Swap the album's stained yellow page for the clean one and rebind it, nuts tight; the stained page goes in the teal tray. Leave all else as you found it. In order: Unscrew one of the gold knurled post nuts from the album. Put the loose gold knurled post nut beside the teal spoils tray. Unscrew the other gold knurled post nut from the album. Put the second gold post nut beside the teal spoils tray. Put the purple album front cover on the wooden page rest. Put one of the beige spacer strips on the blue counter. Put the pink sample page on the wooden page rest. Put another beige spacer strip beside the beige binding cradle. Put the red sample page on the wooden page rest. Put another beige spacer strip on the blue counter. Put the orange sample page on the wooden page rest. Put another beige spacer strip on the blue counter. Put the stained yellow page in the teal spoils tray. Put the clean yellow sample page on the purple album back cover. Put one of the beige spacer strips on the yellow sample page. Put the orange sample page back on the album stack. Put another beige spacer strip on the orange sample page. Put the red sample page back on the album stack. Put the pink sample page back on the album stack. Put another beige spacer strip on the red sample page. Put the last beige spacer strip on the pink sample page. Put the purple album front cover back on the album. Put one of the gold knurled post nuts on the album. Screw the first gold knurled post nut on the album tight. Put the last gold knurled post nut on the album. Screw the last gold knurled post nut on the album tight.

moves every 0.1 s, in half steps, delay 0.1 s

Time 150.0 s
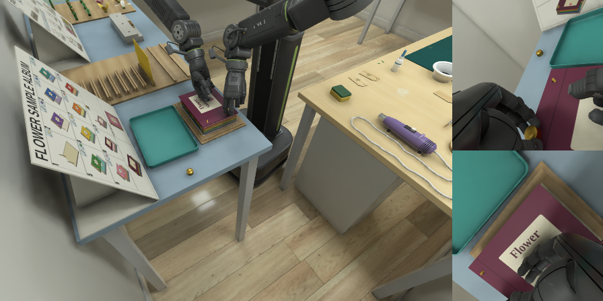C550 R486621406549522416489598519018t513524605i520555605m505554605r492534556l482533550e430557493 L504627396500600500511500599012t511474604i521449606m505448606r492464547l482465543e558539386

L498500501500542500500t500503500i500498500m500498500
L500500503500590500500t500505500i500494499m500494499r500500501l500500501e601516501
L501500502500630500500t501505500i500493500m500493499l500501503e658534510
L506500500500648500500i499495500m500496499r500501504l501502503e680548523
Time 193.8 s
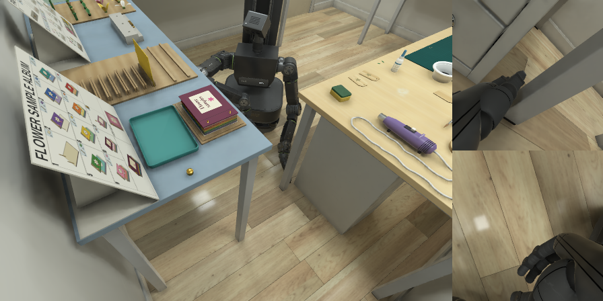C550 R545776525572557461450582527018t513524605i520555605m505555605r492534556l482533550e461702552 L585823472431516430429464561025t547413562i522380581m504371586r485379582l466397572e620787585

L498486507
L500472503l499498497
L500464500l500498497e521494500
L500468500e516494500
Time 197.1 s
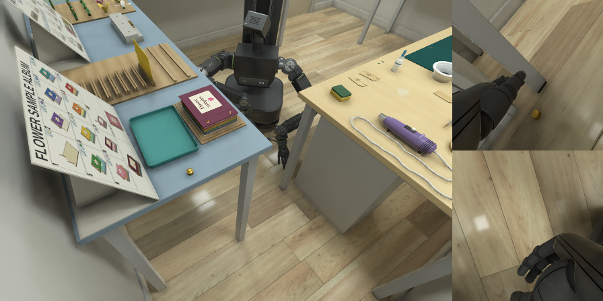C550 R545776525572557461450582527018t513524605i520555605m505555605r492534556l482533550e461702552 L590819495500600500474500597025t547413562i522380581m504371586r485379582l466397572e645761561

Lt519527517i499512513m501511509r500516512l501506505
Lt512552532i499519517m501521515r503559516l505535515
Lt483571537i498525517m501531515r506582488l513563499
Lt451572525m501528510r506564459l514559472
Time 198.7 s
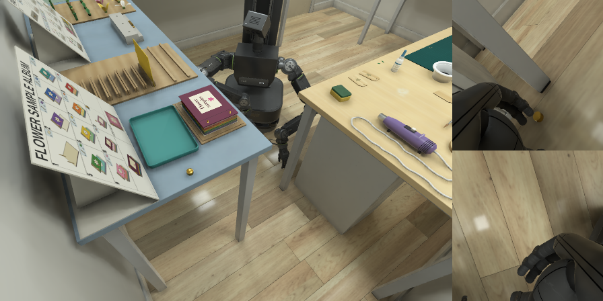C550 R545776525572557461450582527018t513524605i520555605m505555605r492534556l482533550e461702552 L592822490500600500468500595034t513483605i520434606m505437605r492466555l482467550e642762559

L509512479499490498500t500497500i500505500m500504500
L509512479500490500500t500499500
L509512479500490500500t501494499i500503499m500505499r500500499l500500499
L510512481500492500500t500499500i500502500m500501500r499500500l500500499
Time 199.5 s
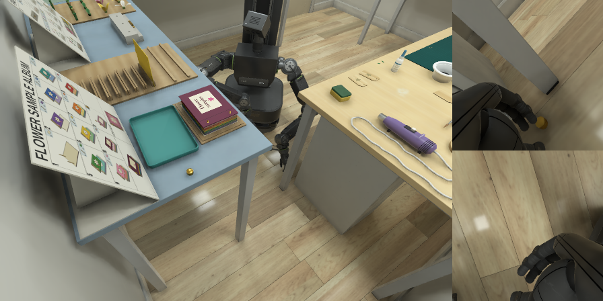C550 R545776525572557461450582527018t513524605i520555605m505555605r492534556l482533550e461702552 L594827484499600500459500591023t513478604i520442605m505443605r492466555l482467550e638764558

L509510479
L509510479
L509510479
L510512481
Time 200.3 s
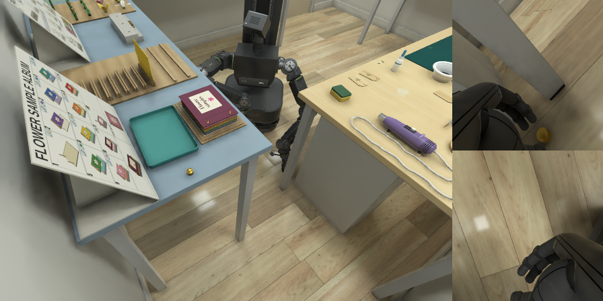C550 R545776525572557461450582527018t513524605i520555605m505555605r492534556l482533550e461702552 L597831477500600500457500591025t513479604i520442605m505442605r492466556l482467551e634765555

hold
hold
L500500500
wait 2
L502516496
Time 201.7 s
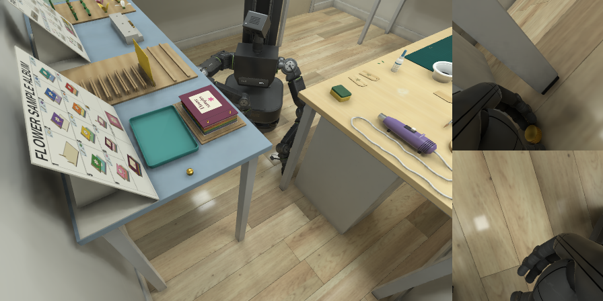C550 R545776525572557461450582527018t513524605i520555605m505555605r492534556l482533550e461702552 L598839476500600500458500591025t513479604i520442605m505442605r492466556l482467551e629767555

hold
L500500500t500498500i500501500m500502500
L503502500t500495500i500504500m500504500
Lm500504500
Lt500496500i500504500m500504500
Lt500495500i500504500m500504500
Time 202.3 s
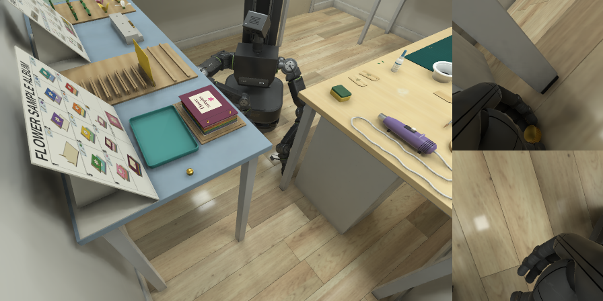C550 R545776525572557461450582527018t513524605i520555605m505555605r492534556l482533550e461702552 L598839476500600500458500591020t513478605i520445605m505446605r492466556l482467551e629767555

Lt500494499i500504500m500505500
Lt499493499i500504500m500505500
L500500500t499492499i500504500m500505500
L501488502t499498500i500504501m501500500e507492496
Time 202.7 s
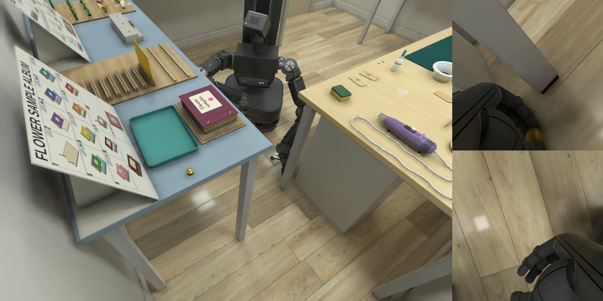C550 R545776525572557461450582527018t513524605i520555605m505555605r492534556l482533550e461702552 L598839476500600500458500591014t513477605i520450605m505450605r492466556l482467551e629767555

L500476503i500504500m500499499e515488495
L498464507t500493498i499501499m500504498l500500499
L493458514t501488497i499503498m499507498r500500498l500500498
L491456523t502487496i499503498l501500498
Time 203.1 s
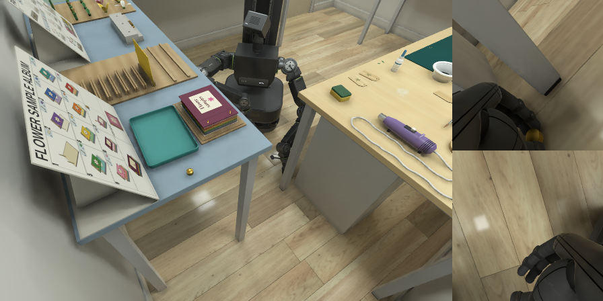C550 R545776525572557461450582527018t513524605i520555605m505555605r492534556l482533550e461702552 L598836476500600500457500591013t512476605i520452606m505450605r492466556l482467550e631766554

L489458528i499505498m500507497r500500497l501500498
L493470522t501487496i499506498m500507497l501499498
Lt501486496i499507497m500508496r500500498l501500498
Lr500500498l500500498
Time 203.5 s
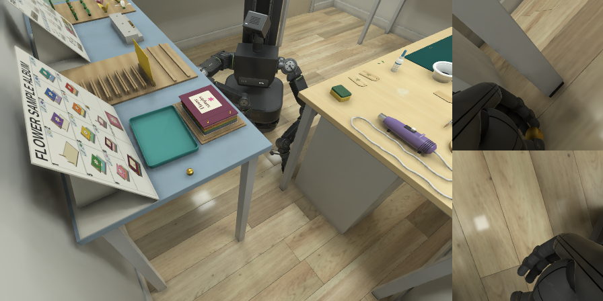C550 R545776525572557461450582527018t513524605i520555605m505555605r492534556l482533550e461702552 L597830480500600500457500590010t514474605i520451605m505451606r492466553l483467548e635764556

L500496503r500500498l500500498
Li498506498r500500498l500500498
Lr500500498
hold
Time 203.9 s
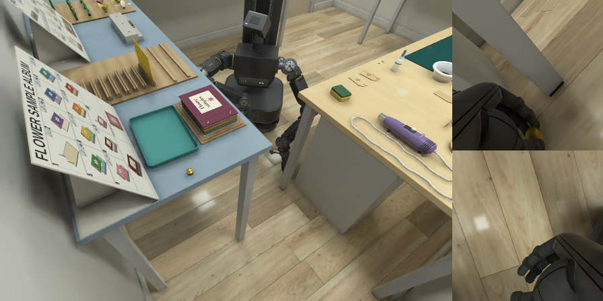C550 R545776525572557461450582527018t513524605i520555605m505555605r492534556l482533550e461702552 L596829481500600500457500590010t514474605i520452605m506452605r492467550l482467545e636764556

L495482510500506500500r500499498l500499499
L491450526500516500500
L485420544500526500500
L484402555500532500500
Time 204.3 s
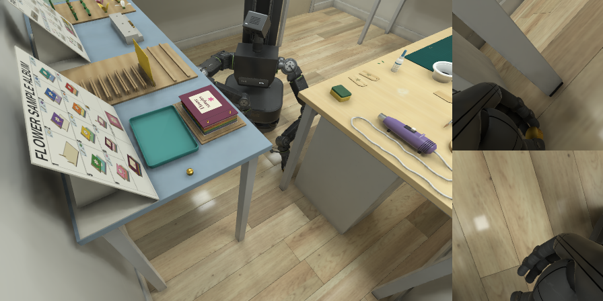C550 R545776525572557461450582527018t513524605i520555605m505555605r492534556l482533550e461702552 L596827482500600500460500592010t514474605i520451605m506452605r492466548l482466544e638763557

L482398560500536500500
L484396561500538500500t499486496r499499499l500499499e563446515
L482396562501538502500e557444512
L482394562503538500500e553442510
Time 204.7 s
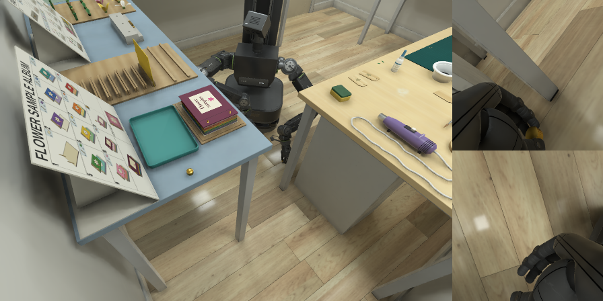C550 R545776525572557461450582527018t513524605i520555605m505555605r492534556l482533550e461702552 L593809492500600499480501598010t514474605i520451605m506452605r492465548l482465543e650754560

L481394561503536500500e546446511
L481392561502536499500e542444509
L481394561500536500500
L481394561500538500500e536436506
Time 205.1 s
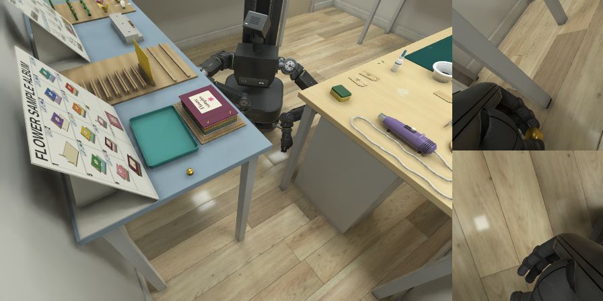C550 R545776525572557461450582527018t513524605i520555605m505555605r492534556l482533550e461702552 L590795500500600500498500600010t513474605i520452605m506451605r491465547l482465543e656748562

L484412553503532500500e531438502
L490442535
L496472517503510500500
L498490507
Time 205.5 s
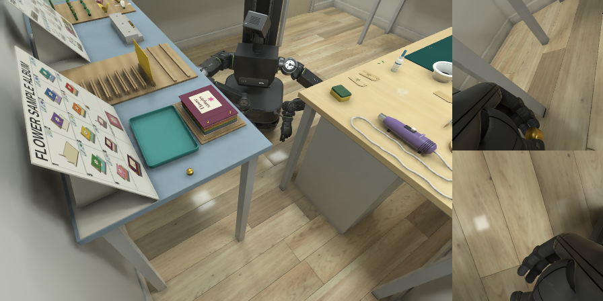C550 R545776525572557461450582527018t513524605i520555605m505555605r492534556l482533550e461702552 L588780509500600500515500599010t513474605i520452605m506451605r491465547l482465543e661739563

hold
hold
hold
R500496503 L500494500
R500490503e500492500 L500488500e500492500
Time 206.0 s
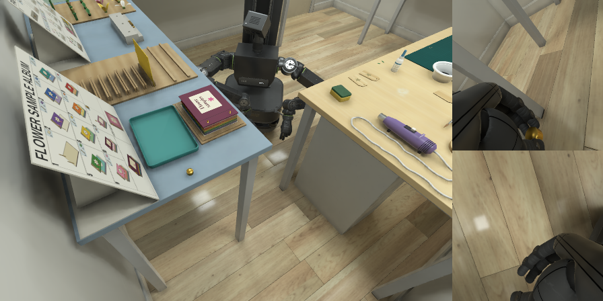C550 R545776525572557461450582527018t513524605i520555605m505555605r492534556l482533550e461702552 L587779509500600501517500599010t513474605i520452605m506451605r491465547l482465543e661738563

R500480500e500482500 L500480500e500482500
R500472500e500474500 L498472501e500474500
R500464500e500466500 L498464501e500466500
R498456501e500458500 L498456501e500458500
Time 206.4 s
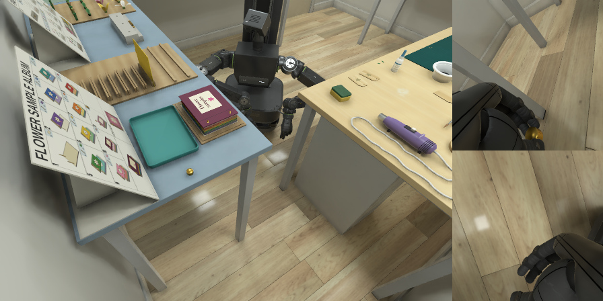C550 R545773525572557461450582527018t513524605i520555605m505555605r492534556l482533550e461700552 L587776509500600501517500599010t513474605i520452605m506451605r491465547l482465543e661735563

R498448501e500450500 L500448500e500450500
R500440500e500444500 L500440500e500444500
R500432500e500438500 L500432500e500440500
R500428500e498436501 L498428501e500436497
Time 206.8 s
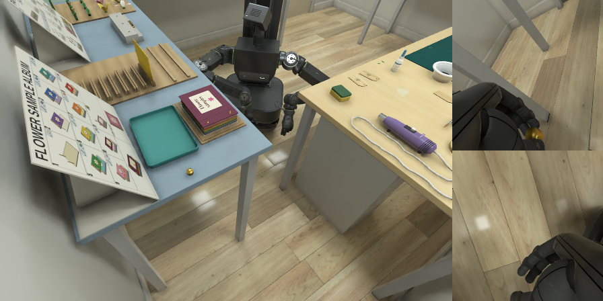C550 R545764525572557461450582527018t513524605i520555605m505555605r492534556l482533550e461692553 L587768509500600501517499599010t513474605i520452605m506451605r491465547l482465543e661728562

R501434502e498438501 L498432501e499438498
R500438503e500440500 L498436501e500440500
R500438503e500440500 L500438500e500440500
R498438501e500440500 L500438500e500440500
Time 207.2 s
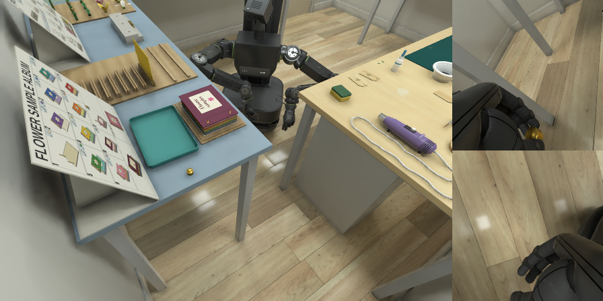C550 R545754525572557461450582527018t513524605i520555605m505555605r492534556l482533550e461682553 L587757509500600501517499599010t513474605i520452605m506451605r491465547l482465543e661718562

R500436500e500438500 L500436500e500438500
R500436500e500440500 L500436500e500438500
R500436500e500440500 L498436501e500438500
R498436501e500440500 L500436503e500438500
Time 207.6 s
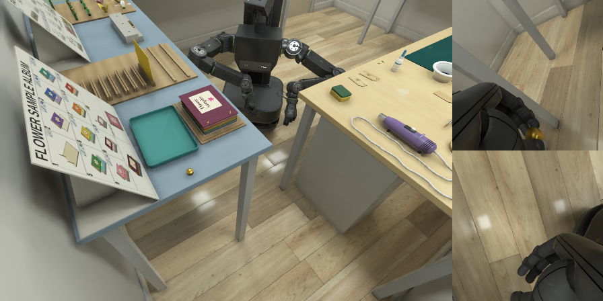C550 R545744525572557461450582527018t513524605i520555605m505555605r492534556l482533550e461672553 L587747509500600501517499599010t513474605i520452605m506451605r491465547l482465543e661708562

R498436501e500438500 L500436503e500440500
R498440501e500440500 L500438500e500440500
R500440500e502440499 L500438500e500440500
R501438502e502440499 L500436500e500440500
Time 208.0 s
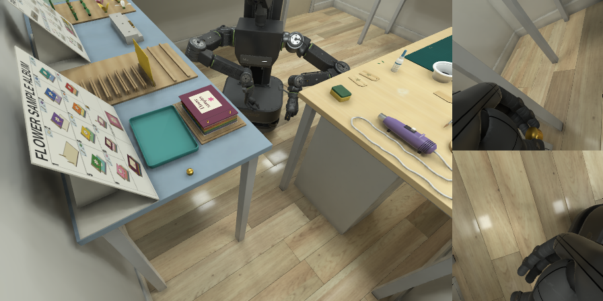C550 R545734525572557461450582527018t513524605i520555605m505555605r492534556l482533550e461662553 L587737509500600501517499599010t513474605i520452605m506451605r491465547l482465543e661698562

R501440502e502440499 L498438501e500440500
R500438503e500440500 L498438501e500440500
R498438501e500440500 L498438501e500438500
R498436501e498438501 L498436501e500438500
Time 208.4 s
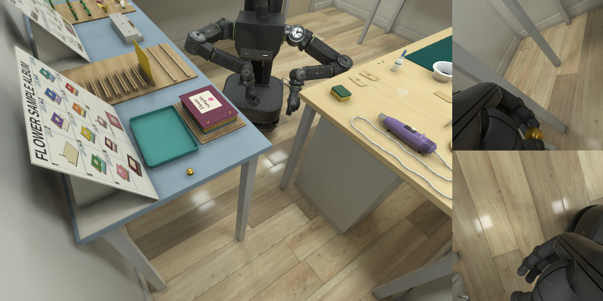C550 R545724525572557461450582527018t513524605i520555605m505555605r492534556l482533550e461652553 L587727509500600501517500599010t513474605i520452605m506451605r491465547l482465543e661688562

R498434501e500438500 L498434501e500438500
R500434500e500438500 L498434501e500438500
R500436500e500438500 L500436500e500438500
R500438500e500440500 L501436502e500438500
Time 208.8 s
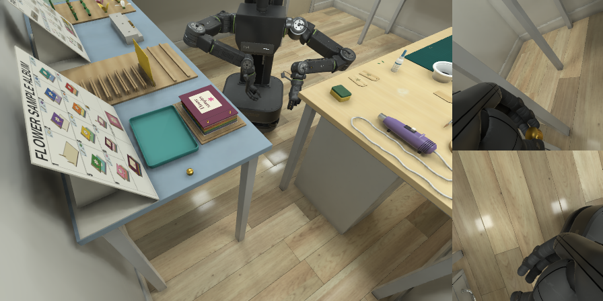C550 R545714525572557461450582527018t513524605i520555605m505555605r492534556l482533550e461642553 L587717509500600500517500599010t513474605i520452605m506451605r491465547l482465543e661678562

R498442501e500442500 L501442502e500442500
R500442503e500444500 L500442503e500444500
R500442503e500444500 L498442501e499444498
R498442501e500444500 L498442501e499444498
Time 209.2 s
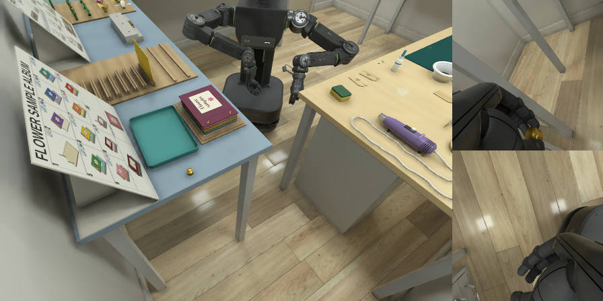C550 R545704525572557461450582527018t513524605i520555605m505555605r492534556l482533550e461632553 L587708509500600501517499599010t513474605i520452605m506451605r491465547l482465543e661669562

R498444501e500446500 L498442501e499444498
R498444501e500446500 L498442501e500444500
R498442501e500444500 L498442501e500444500
R500440503e500442500 L498440501e500442500
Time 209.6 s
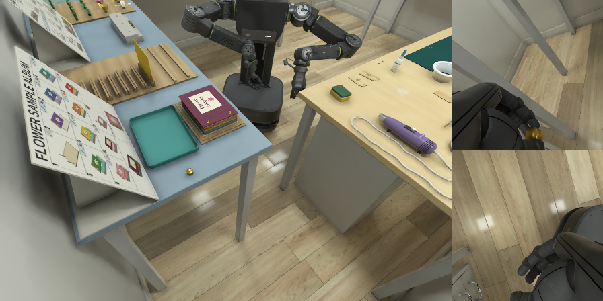C550 R545694525572557461450582527018t513524605i520555605m505555605r492534556l482533550e461621553 L587698509500600501517500599010t513474605i520452605m506451605r491465547l482465543e661657562

R500438503e500440500 L500438500e500442500
R500438503e500442500 L500438500t501485495i500506498r500499499e500442500
R500440500e500442500 L500440503e500442500
R500444500e502446499 L500444503e500444500
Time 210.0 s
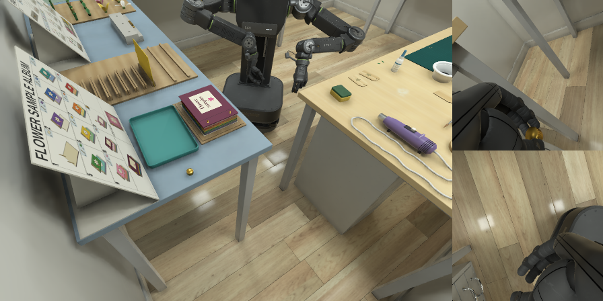C550 R545685525572557461450582527018t513524605i520555605m505555605r492534556l482533550e461612553 L587688509500600501517499599010t513474605i521452605m506451605r491464547l482465543e661648562

R498450501e502448499 L500448503e500446500
R498458501e503454497 L498456501e498450501
R498466501e502464499 L498466501e498462501
R498476501e502474499 L498474501e500472500
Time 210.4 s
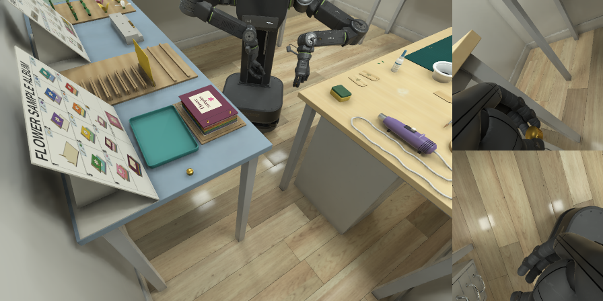C550 R545678525572557461450582527018t513524605i520555605m505555605r492534556l482533550e461604552 L587681509500600500517500599009t513474605i521452605m506451605r491464547l482465543e661640563

R498484501
hold
hold
hold
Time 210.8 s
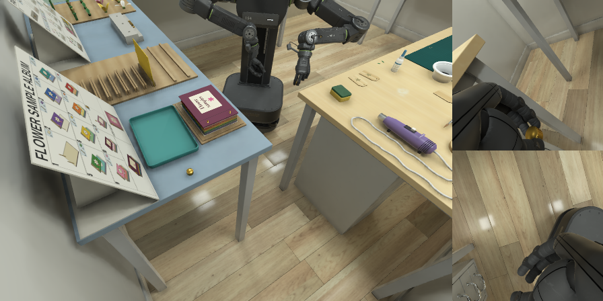C550 R545676525572557461450582527018t513524605i520555605m505555605r492534556l482533550e461602552 L587679509500600501517499599009t513474605i521452605m506451605r491464547l482465543e661638563

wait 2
R500494503e500496500 L498492501e500494500
R500484503e500488500 L498484501e500486500
R500474503e500476500 L498472501e500476500
R498462501e500464500 L500462503e500464500
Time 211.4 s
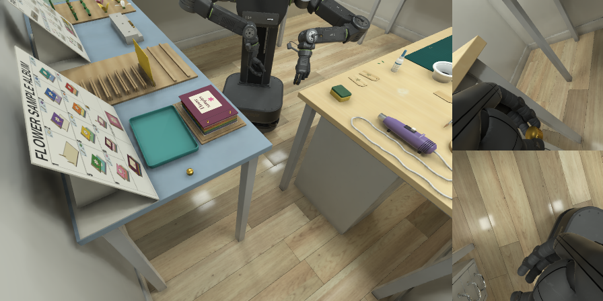C550 R545675525572557461450582527018t513524605i520555605m505555605r492534556l482533550e461601552 L587678509500600501517500599009t513474605i521452605m506451605r491464547l482465543e661637563

R498452501e500454500 L500450503e500454500
R498440501e500446500 L500440503e499446498
R500432503e498438501 L498430501e499442498
R500428503e498436501 L498428501e500438497
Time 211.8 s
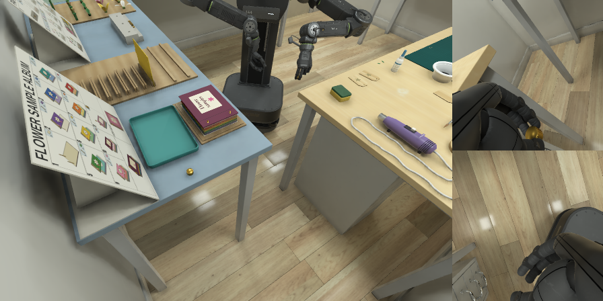C550 R545667525572557461450582527018t513524605i520555605m505555605r492534556l482533550e461594553 L587670509500600501517499599009t513474605i521452605m506451605r491464547l482465543e661630563

R500434503e500438500 L498434501e499440498
R498436501e500440500 L498436501t502486496e499440498
R498438501e500440500 L498438501e499440498
R498438501e500440500 L498438501e499440498
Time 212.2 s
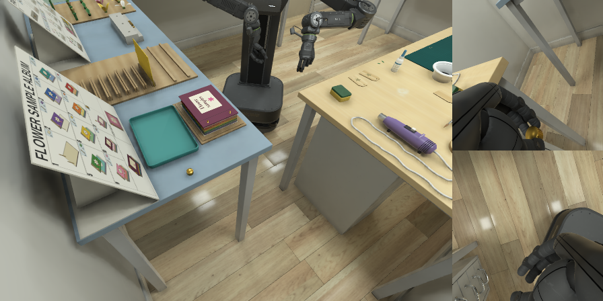C550 R545656525572557461450582527018t513524605i520555605m505555605r492534556l482533550e461584553 L587659509500600501517499599010t514474605i521452605m506451605r491464547l482465543e661620562

R498438501e500440500 L500438503e500440500
R500438503e500442500 L500438503e500440500
R500438503e500442500 L500436503e500440500
R500438503e500440500 L498436501e499440498
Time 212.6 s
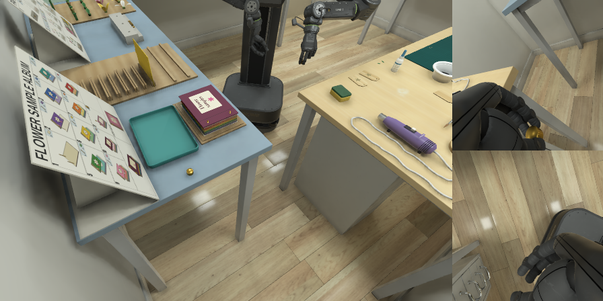C550 R545645525572557461450582527018t513524605i520555605m505555605r492534556l482533550e461572553 L587648509500600501517499599009t515474605i521452605m506452605r491464547l482465543e661608562

R498438501e500440500 L498436501e499440498
R498438501e500440500 L498436501e499440498
R498438501e500440500 L498438501e499440498
R500438503e500440500 L498438501e499440498
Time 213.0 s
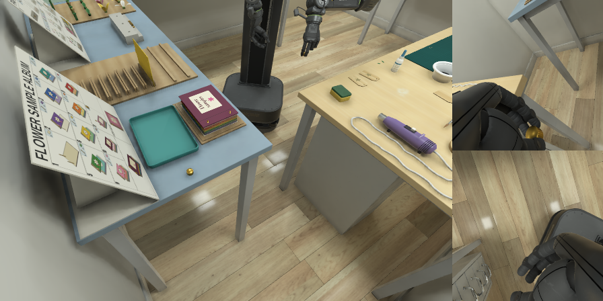C550 R545635525572557461450582527018t513524605i520555605m505555605r492534556l482533550e461562553 L587638509500600501517499599009t515474605i521452605m506452605r491464547l482465543e661598562

R500438503e500440500 L498440501t499486496i498506498m499508497e500440500
R500438503e500440500 L500438503e500440500
R498440501e500442500 L500440503e500440500
R498440501e500442500 L500438503e500442500
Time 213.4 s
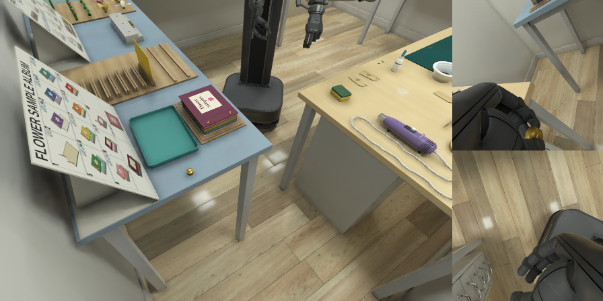C550 R545627525572557461450582527018t513524605i520555605m505555605r492534556l482533550e461555553 L587630509500600501517500599010t514474605i521452605m505452606r491464547l482465543e661591562

R498442501e500444500 L498440501e499442498
R498442501e500444500 L498440501e499442498
R500442503e500442500 L498440501e499442498
R500442503e500442500 L498442501e499444498
